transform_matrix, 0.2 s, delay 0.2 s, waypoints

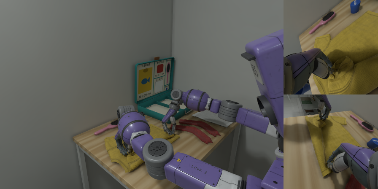R 658 -141 27, -47 -2 -88, 62 70 -34, 0, tips 17 48 121, 22 58 126, 3 52 124, -12 50 122. L 704 146 26, -38 -2 -93, -93 1 38, 0, tips 15 -48 121, 21 -60 126, 3 -54 125, -12 -51 122. Base. Camera 95 592 581, 71 -63 -33, -67 -74 -2
right matrix: -0.627 0.623 -0.467 0.658 0.712 0.702 -0.019 -0.141 0.316 -0.344 -0.884 0.027; gripper: 0.000; thumb: 0.017 0.048 0.121; index: 0.022 0.058 0.126; middle: 0.003 0.052 0.124; ring: -0.012 0.050 0.122
left matrix: 0.000 -0.927 -0.375 0.704 -1.000 0.009 -0.020 0.146 0.022 0.375 -0.927 0.026; gripper: 0.000; thumb: 0.015 -0.048 0.121; index: 0.021 -0.060 0.126; middle: 0.003 -0.054 0.125; ring: -0.012 -0.051 0.122
base: 0.000 0.000 0.000

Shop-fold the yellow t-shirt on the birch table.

right matrix: -0.639 0.636 -0.434 0.667 0.712 0.702 -0.019 -0.140 0.293 -0.321 -0.901 0.029; gripper: 0.015; thumb: 0.014 0.029 0.125; index: 0.021 0.061 0.125; middle: 0.004 0.063 0.126; ring: -0.012 0.062 0.122
left matrix: -0.001 -0.936 -0.353 0.714 -1.000 0.006 -0.015 0.146 0.016 0.352 -0.936 0.029; gripper: 0.015; thumb: 0.015 -0.029 0.125; index: 0.020 -0.061 0.125; middle: 0.004 -0.062 0.125; ring: -0.013 -0.061 0.122
